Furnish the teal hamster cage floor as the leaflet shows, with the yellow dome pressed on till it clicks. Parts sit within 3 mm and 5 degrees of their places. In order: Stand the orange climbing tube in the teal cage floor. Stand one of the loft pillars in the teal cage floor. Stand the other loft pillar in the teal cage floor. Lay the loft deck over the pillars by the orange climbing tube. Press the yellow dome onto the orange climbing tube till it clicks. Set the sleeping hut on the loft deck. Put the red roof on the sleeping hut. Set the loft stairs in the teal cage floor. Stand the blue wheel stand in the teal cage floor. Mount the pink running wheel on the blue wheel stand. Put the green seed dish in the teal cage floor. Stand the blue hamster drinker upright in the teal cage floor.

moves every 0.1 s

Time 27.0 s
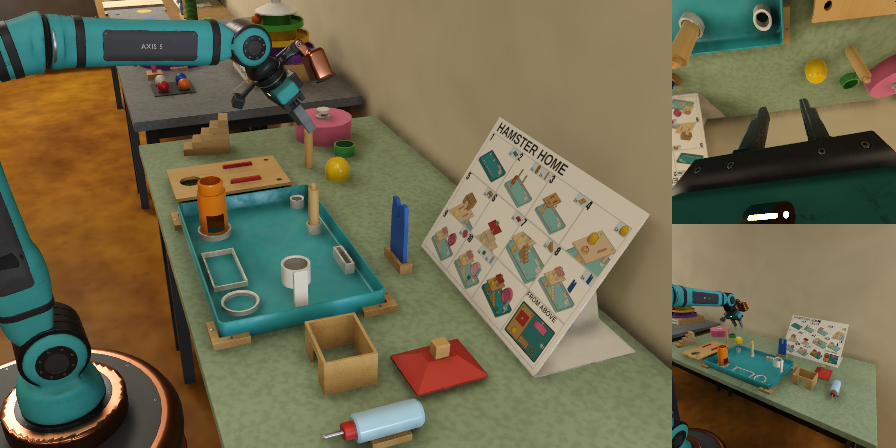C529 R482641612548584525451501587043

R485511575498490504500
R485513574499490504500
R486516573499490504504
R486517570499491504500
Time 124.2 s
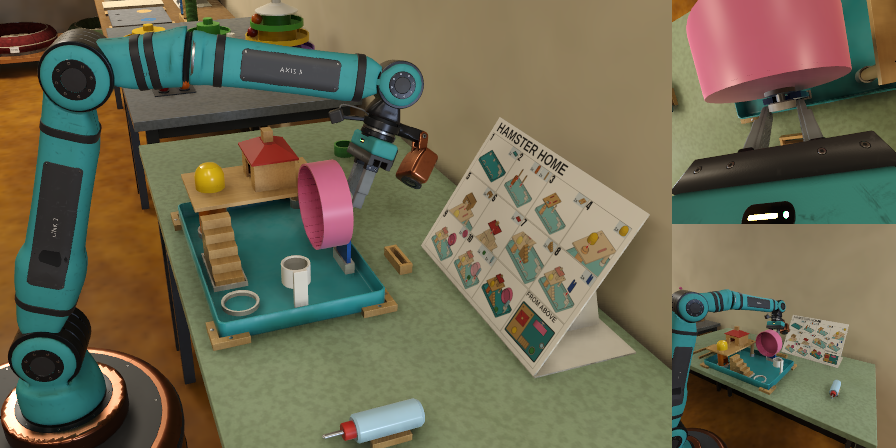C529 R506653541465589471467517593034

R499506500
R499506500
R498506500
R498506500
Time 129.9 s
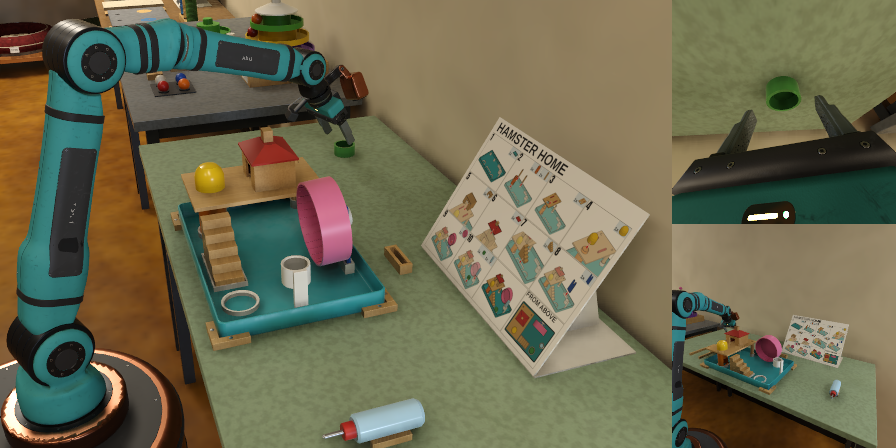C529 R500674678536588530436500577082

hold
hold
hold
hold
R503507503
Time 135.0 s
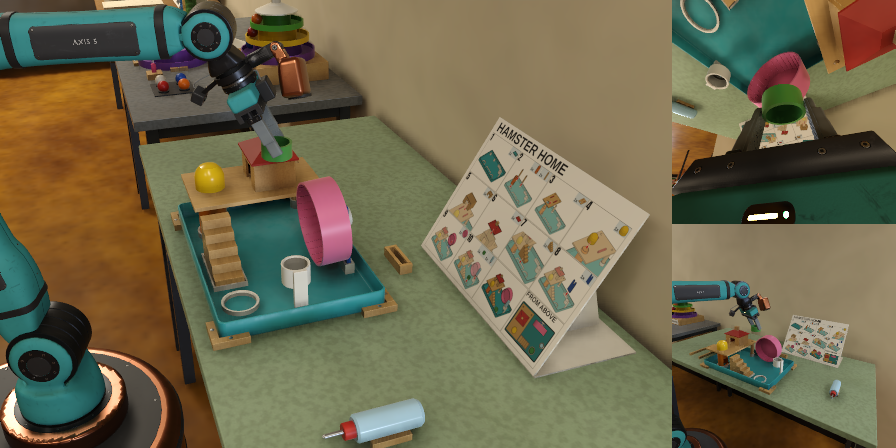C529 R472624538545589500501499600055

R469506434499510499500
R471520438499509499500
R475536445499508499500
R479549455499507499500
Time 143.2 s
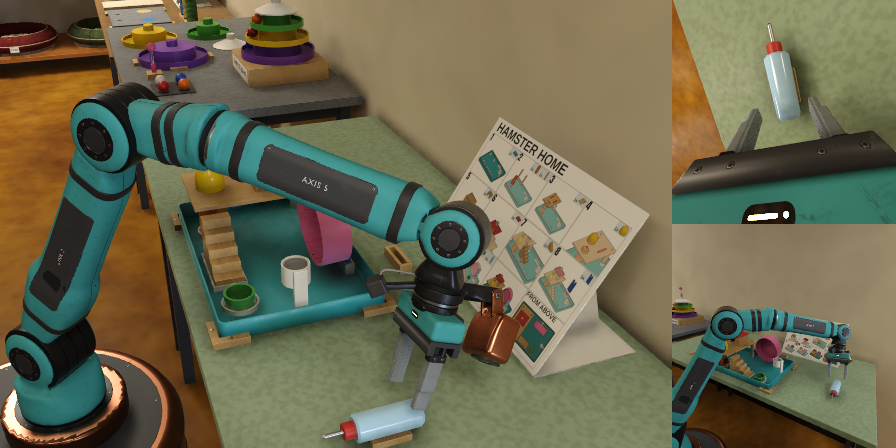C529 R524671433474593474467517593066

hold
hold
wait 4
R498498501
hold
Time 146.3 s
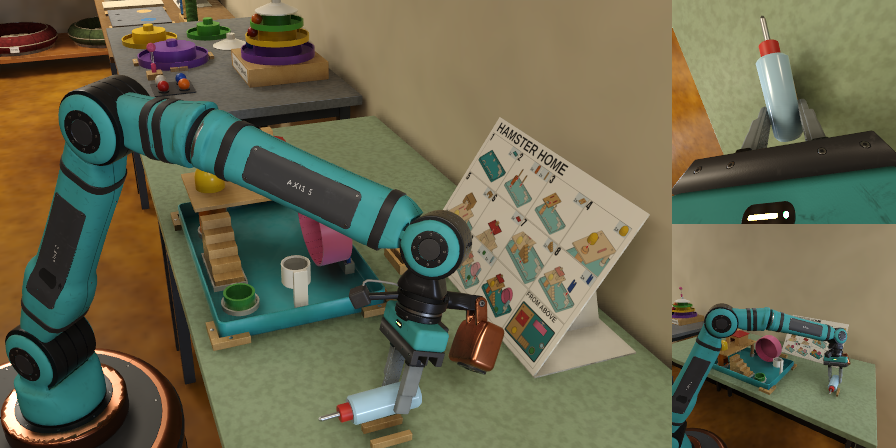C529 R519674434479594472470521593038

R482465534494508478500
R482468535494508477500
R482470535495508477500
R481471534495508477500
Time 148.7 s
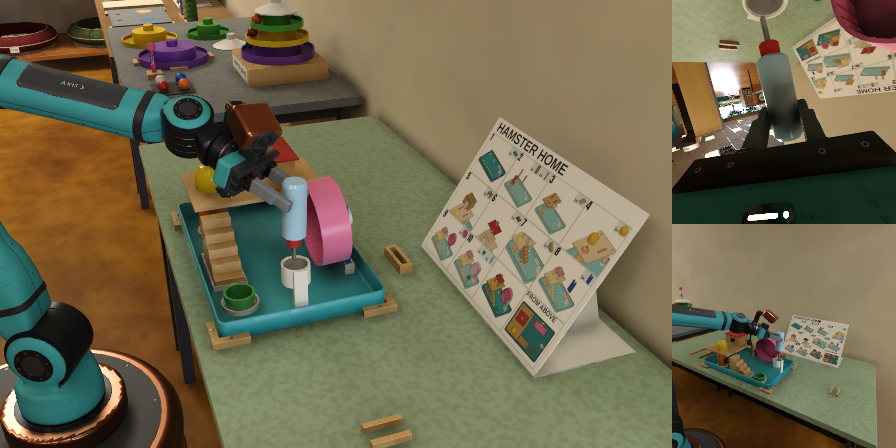C529 R484632499581535453550502587038

R497535503501500497500
R499523500
R499514500
R499506499
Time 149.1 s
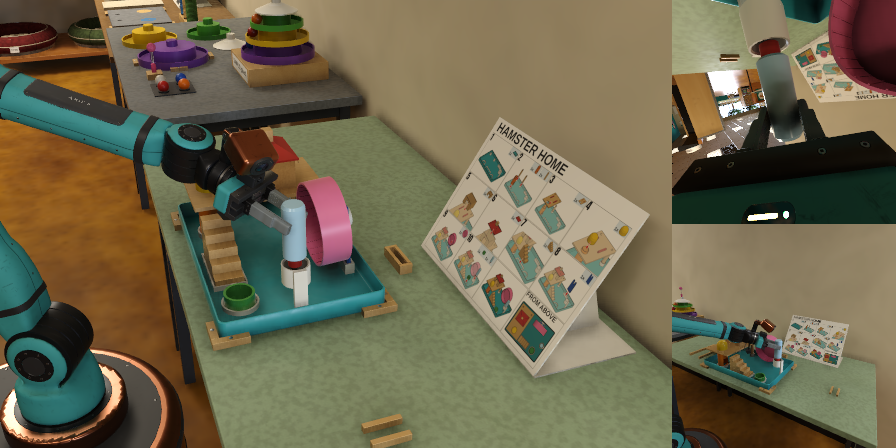C529 R484642500582534453550500587038

hold
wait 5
R500499499
hold
hold
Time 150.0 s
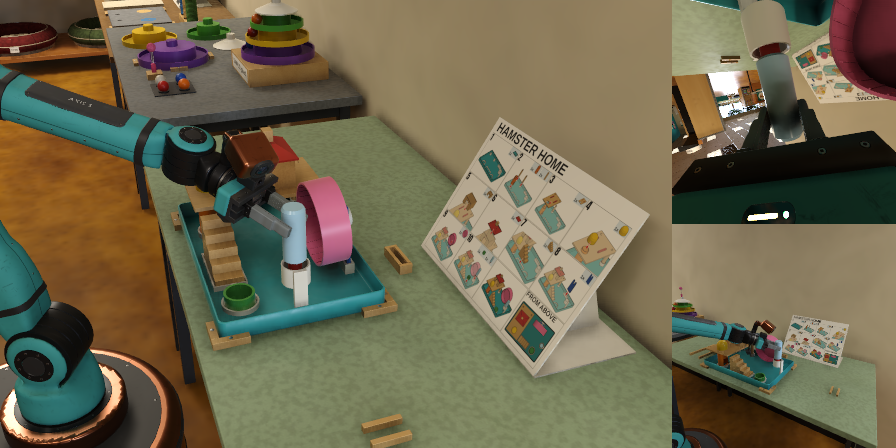C529 R484643500582534453550500587038

R500500499
R500501499
R500503499
R500504500
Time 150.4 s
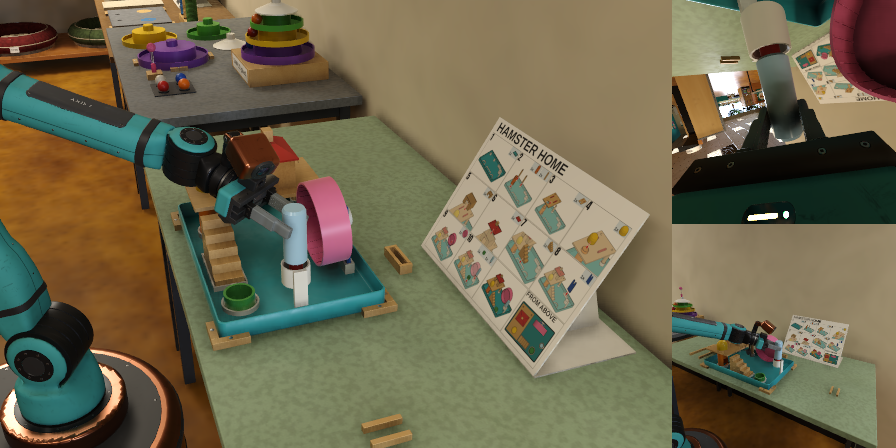C529 R484643500582534453550500587038

R499505500
R499505500
R499506499
R499506499
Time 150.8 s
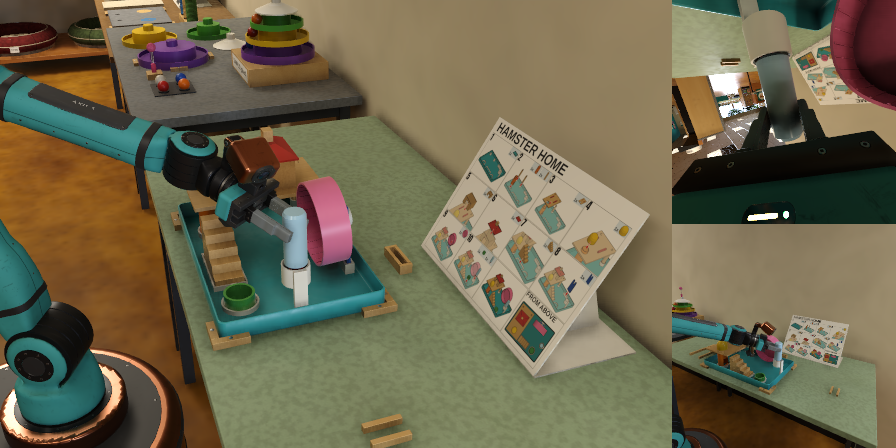C529 R484645500582534453550500587038

R499506499501500500500
R499506500
R500506499
R499506500
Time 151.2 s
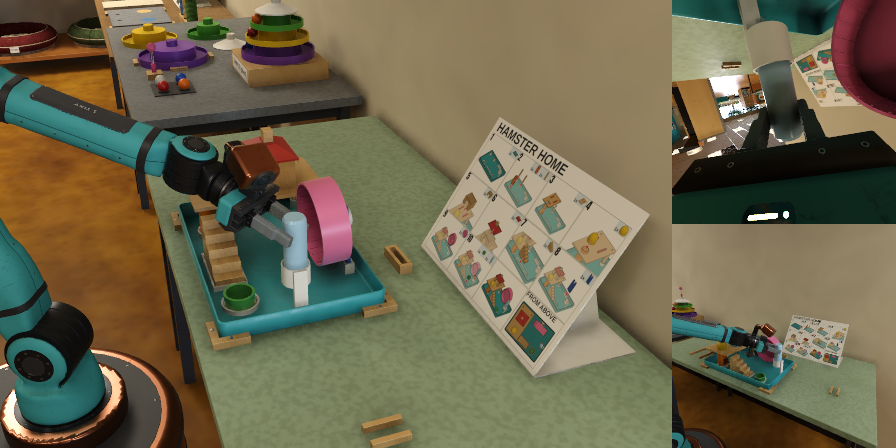C529 R484647500582534453550499587038

R499506500
R499507500
R499507499
R499507499
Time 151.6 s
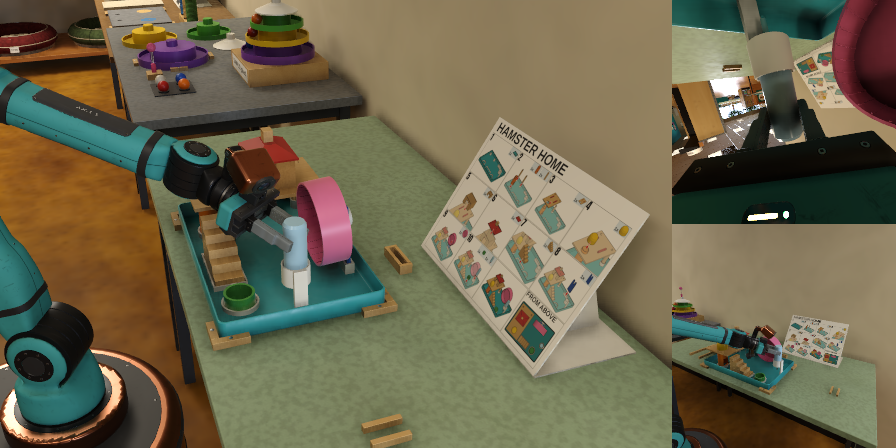C529 R484650500582534454550499587038

R499506499
R499506500
R499505500
hold
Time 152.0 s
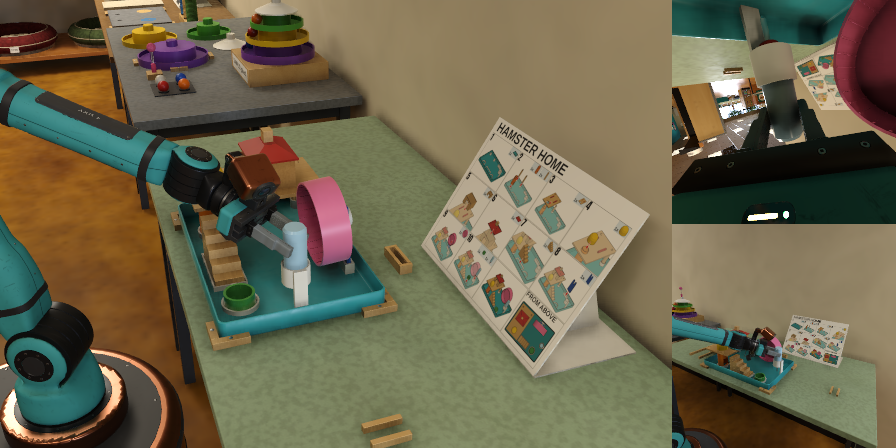C529 R484652500582534454550499587038

R499501499
R500501499
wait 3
R499499499
hold
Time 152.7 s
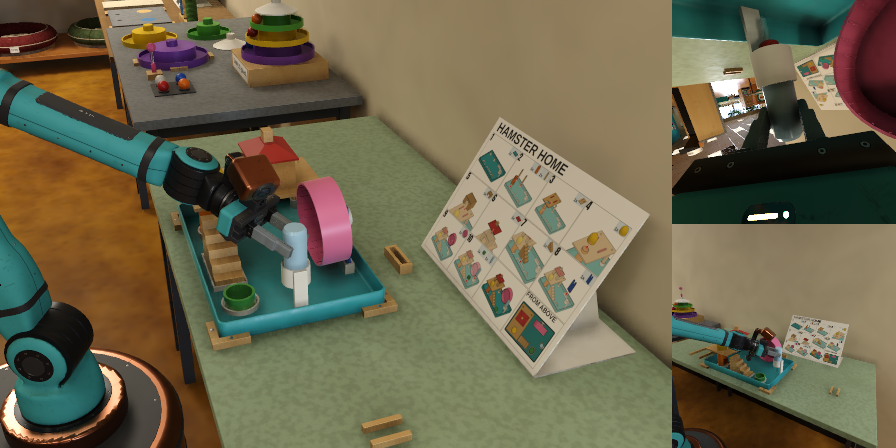C529 R484652500582534454550499587038

hold
hold
R499499500500500500515
hold
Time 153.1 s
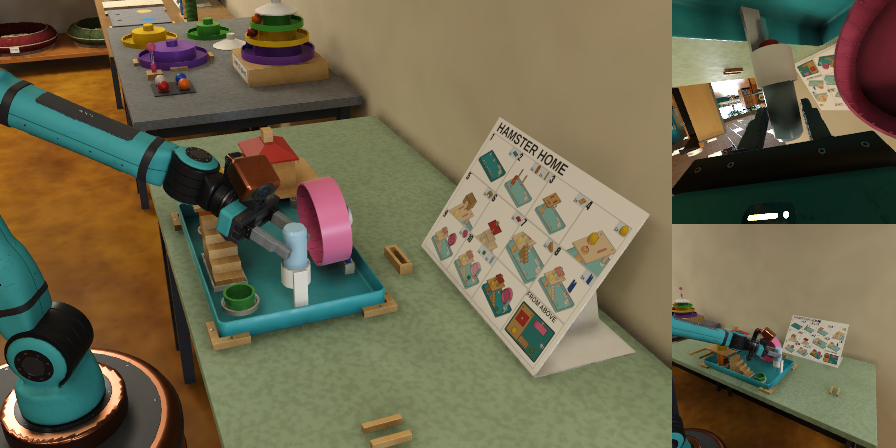C529 R484652500582534454550499587053

hold
hold
R498496500
R494488502
R489477505500500501503
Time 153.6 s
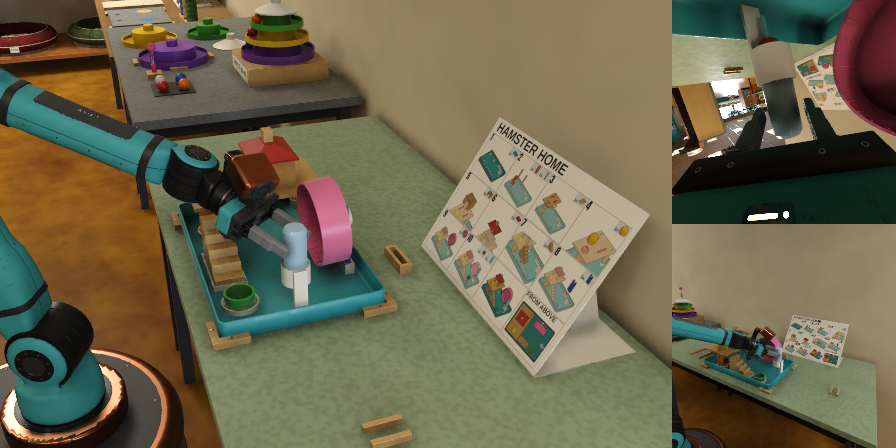C529 R483651500582534454550499587054

R483463509501499503500
R479453512502498506507
R478450513503497509500
R479451513504496511500
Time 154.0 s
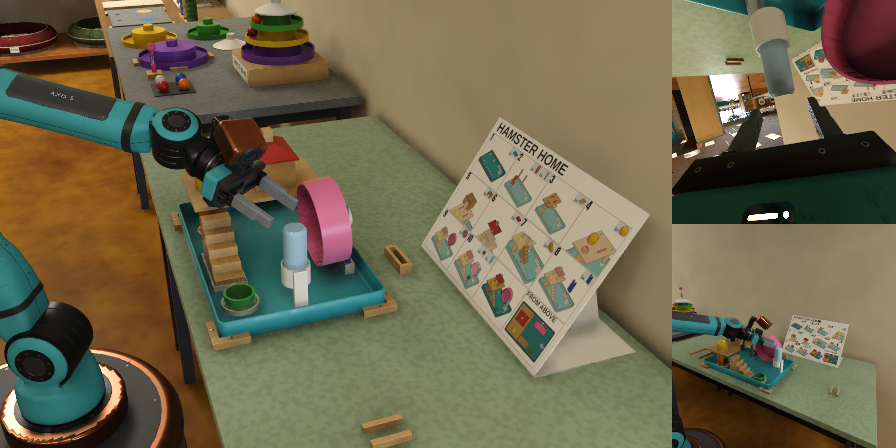C529 R477637504580540455548501588063

R480453512505495513506
R479453513506493515500
R481457513506493515503
R484464512506493512500
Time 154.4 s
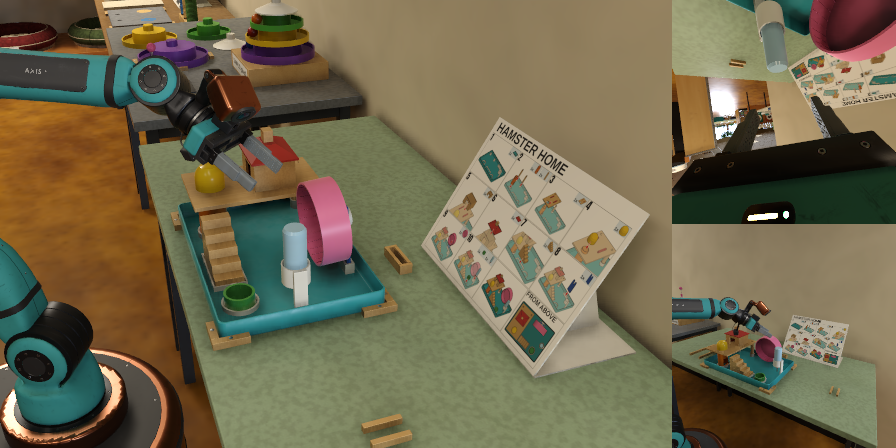C529 R470622508575555463542503591072

R489474509504495509500
R493484505503497505500
R496491502
hold
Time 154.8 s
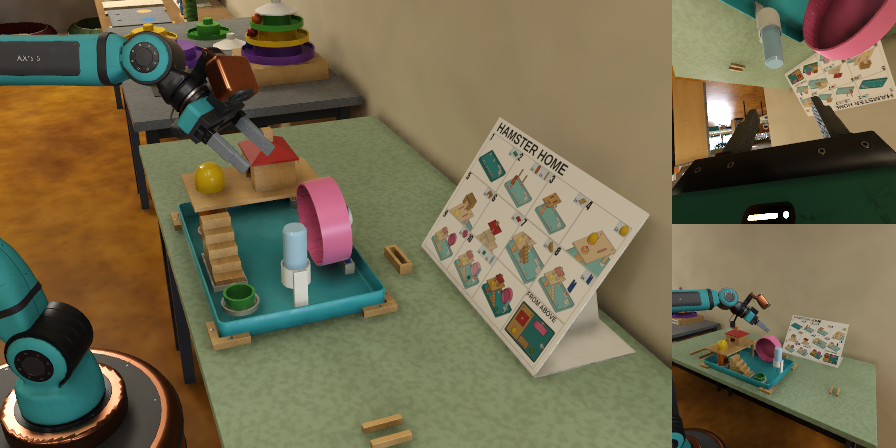C529 R468617510573561468539503592072

hold
R499499499500500501500
hold
hold
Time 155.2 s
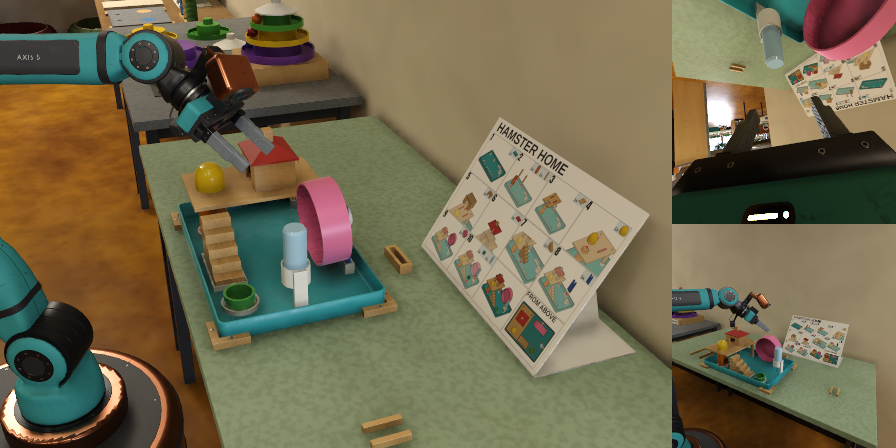C529 R468617510572561468539503592072

hold
hold
hold
hold
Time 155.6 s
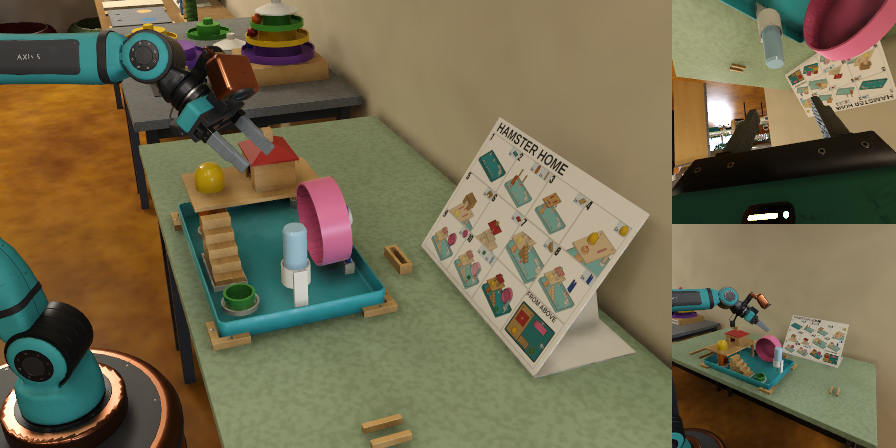C529 R468617510572561468539503592072

hold
hold
hold
hold
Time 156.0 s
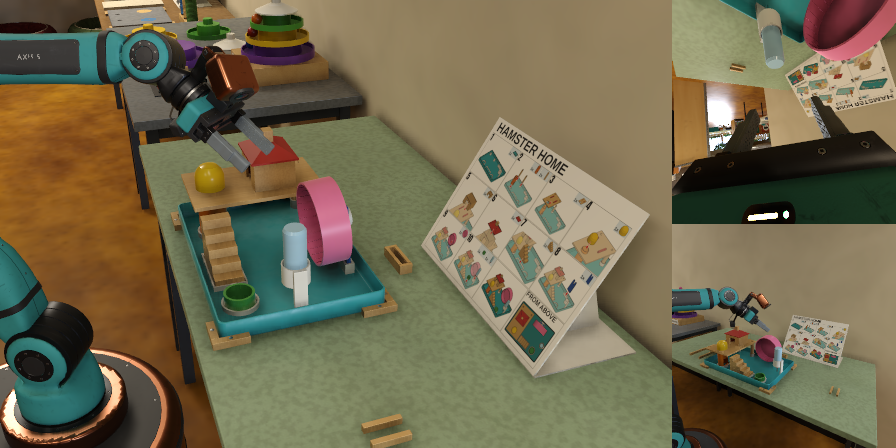C529 R468617510572561468539503592072

done
